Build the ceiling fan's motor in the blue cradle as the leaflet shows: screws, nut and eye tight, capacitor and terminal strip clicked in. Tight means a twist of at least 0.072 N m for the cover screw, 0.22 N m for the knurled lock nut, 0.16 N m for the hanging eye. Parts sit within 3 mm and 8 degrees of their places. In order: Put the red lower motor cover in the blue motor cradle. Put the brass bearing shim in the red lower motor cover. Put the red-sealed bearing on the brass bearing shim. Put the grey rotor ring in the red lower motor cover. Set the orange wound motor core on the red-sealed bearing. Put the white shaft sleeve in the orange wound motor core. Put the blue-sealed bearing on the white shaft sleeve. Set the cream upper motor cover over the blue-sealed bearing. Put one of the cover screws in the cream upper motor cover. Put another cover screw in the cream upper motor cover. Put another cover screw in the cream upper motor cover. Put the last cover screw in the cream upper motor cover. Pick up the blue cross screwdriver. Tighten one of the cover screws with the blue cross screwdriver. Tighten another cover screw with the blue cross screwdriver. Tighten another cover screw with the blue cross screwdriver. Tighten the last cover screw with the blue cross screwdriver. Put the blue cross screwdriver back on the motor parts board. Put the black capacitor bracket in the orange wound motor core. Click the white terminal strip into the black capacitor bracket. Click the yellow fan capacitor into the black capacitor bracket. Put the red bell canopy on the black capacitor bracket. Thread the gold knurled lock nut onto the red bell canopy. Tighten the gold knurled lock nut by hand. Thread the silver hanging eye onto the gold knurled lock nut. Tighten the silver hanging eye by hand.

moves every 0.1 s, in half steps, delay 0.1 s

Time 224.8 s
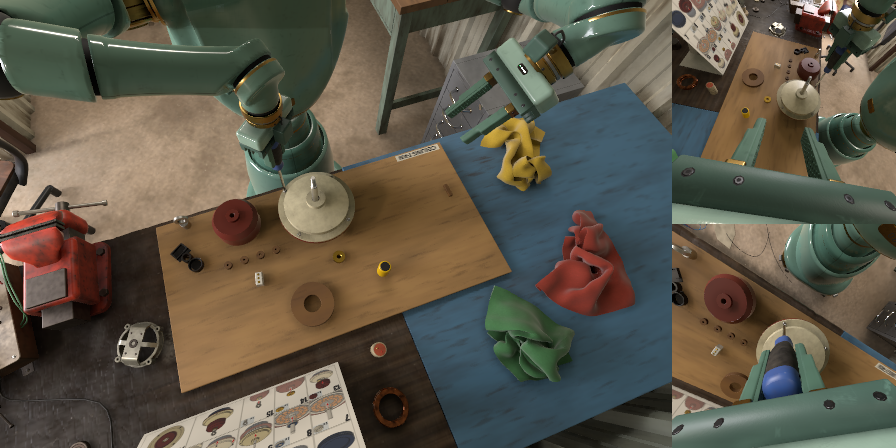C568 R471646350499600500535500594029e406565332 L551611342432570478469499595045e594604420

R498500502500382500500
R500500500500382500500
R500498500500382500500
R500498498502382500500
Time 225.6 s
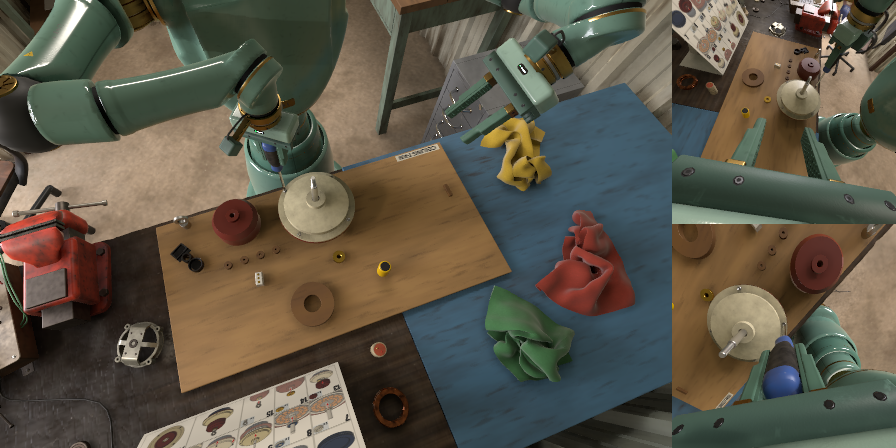C568 R471646350500600500401500511029e403586326 L551611342432570478469499595045e594604420

R502498502500382500500
R500500502500390500500
R502502502500424502500
R500504502500462500500
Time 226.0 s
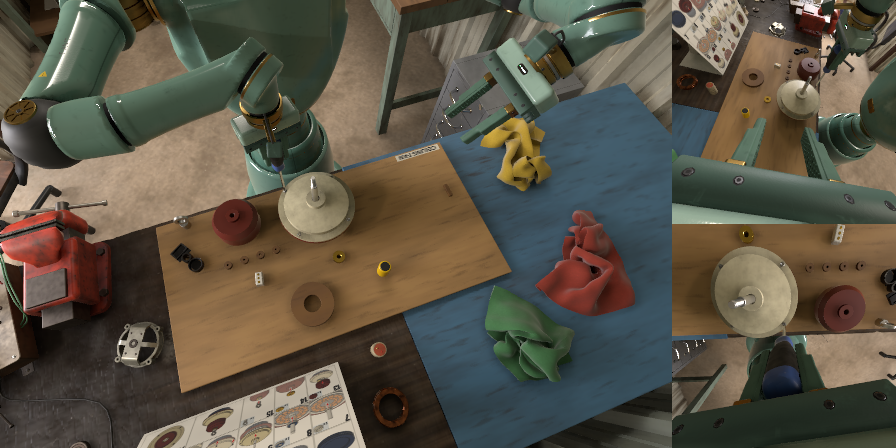C568 R471646350500600500417500444029e403592326 L551611342432570478469499595045e594604420

R502502502500484500500
hold
hold
hold
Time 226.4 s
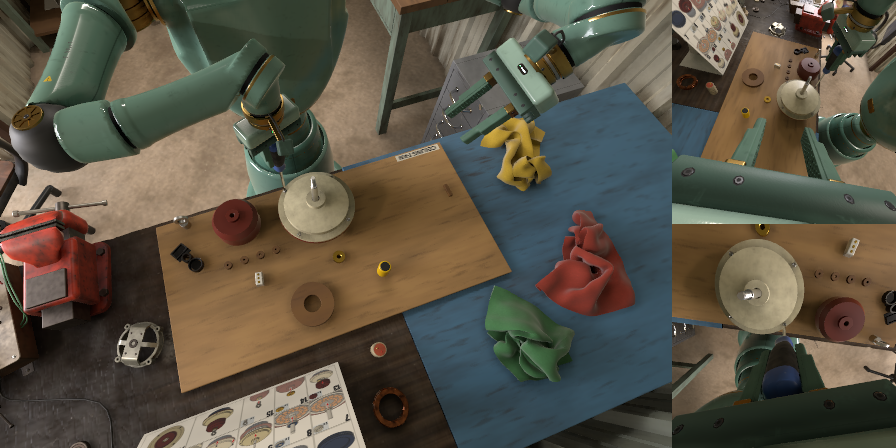C568 R471647350499600500424499435029e404595326 L551611342432570478469499595045e594604420

R498502500
R498508502
R498512502
R500512502
R498512502500524500500
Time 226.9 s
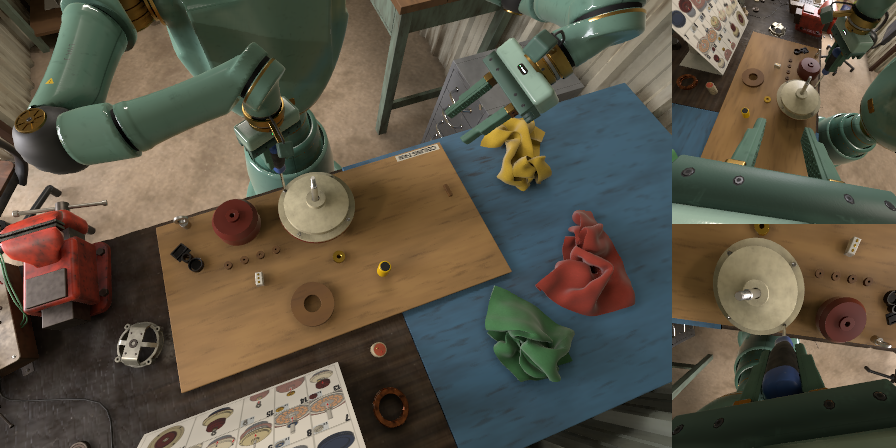C568 R471649350500600500424499435029e404596326 L551611342432570478469499595045e594604420

R498512500500566500500
R498512500500598500500
R498510502500608500500
R496508502500610500500
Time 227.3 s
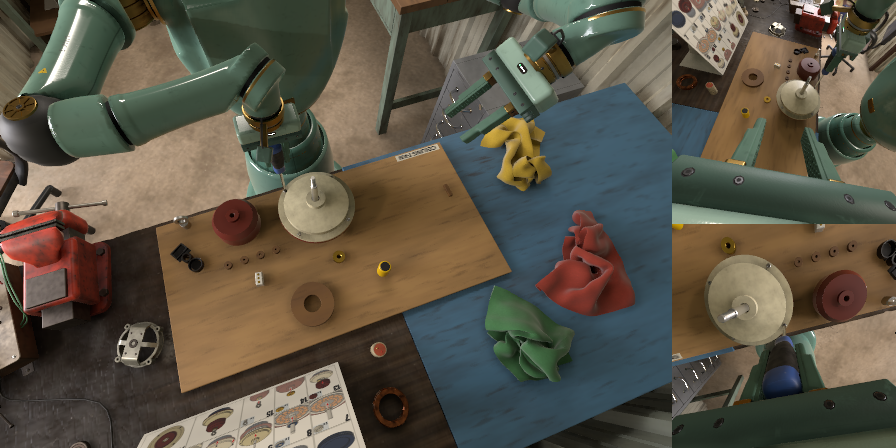C568 R471649350499600499402499480029e404591326 L551611342432570478469499595045e594603420

R494508502500610498500
R494508500502610498500
R498508500502612500500
R498508504500612500500
